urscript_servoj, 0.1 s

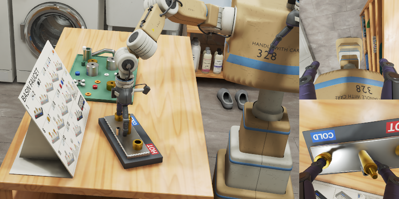R joints -56 140 19 64 -55 42 91, 434 -541 922, -2 -1 -100, 94 34 -2, 99, tips 0 -58 147, 0 57 146. L joints 165 -12 -119 81 -41 77 -69, 284 -8 1186, 0 0 -100, 0 -100 0, 126, tips 0 75 146, 0 -74 147. Torso joints 468. Base. Camera 1847 -322 1810, -87 -8 -48, -13 99 8
servoj([-0.9834, 2.4475, 0.3237, 1.1092, -0.9592, 0.7368, 1.5921]) # right
rq_move(55) # right
set_thumb([0.000, -0.058, 0.147]) # right
set_index([0.000, 0.057, 0.146]) # right
servoj([2.8806, -0.2171, -2.0853, 1.4133, -0.7187, 1.3434, -1.2126]) # left
rq_move(0) # left
set_thumb([0.000, 0.075, 0.146]) # left
set_index([0.000, -0.074, 0.147]) # left
set_torso([0.468])
set_base([0.000, 0.000, 0.0000])

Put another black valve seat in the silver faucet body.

servoj([-0.9375, 2.4212, 0.3278, 1.1429, -0.9661, 0.7216, 1.5880]) # right
rq_move(61) # right
set_thumb([0.000, -0.055, 0.147]) # right
set_index([0.000, 0.058, 0.146]) # right
servoj([2.8814, -0.2155, -2.0842, 1.4156, -0.7193, 1.3427, -1.2123]) # left
set_base([0.000, 0.000, 0.0001])
